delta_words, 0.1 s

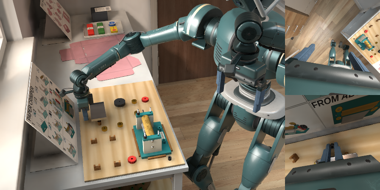R -301 1027 1273, 1 100 0, -19 0 98, 13. L 238 587 789, 0 100 0, -66 0 75, 110. Base. Camera 1065, -2 58 81, 100 4 0

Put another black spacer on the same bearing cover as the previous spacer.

R right 16 up 47 near 4 tipaway 0 close 6 L right 0 B500500500
